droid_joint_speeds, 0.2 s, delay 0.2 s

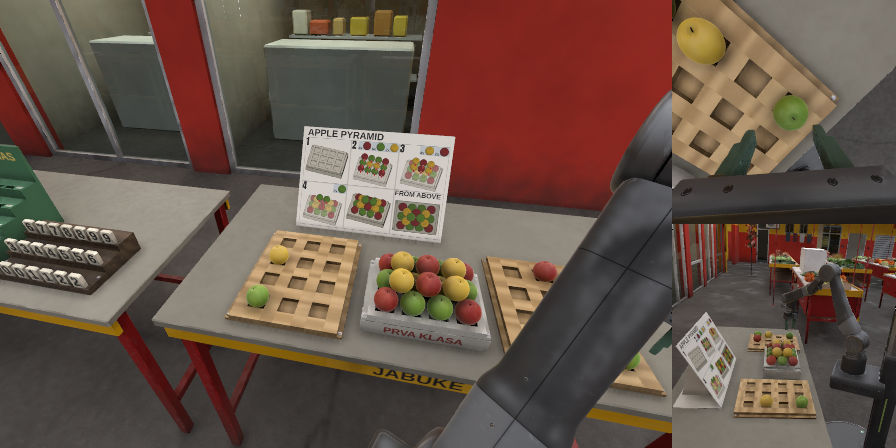R joints 18 39 78 0 64 4, 545 -222 86, 0 1 -100, -38 -93 -1, 67. Torso joints 439. Base. Camera -96 48 626, 67 46 -59, 56 -83 0

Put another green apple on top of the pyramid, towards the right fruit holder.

[0.01, 0.01, -0.01, 0.00, 0.00, -0.01, 0.39, 0.000, 0.000, 0.000, 0.00]
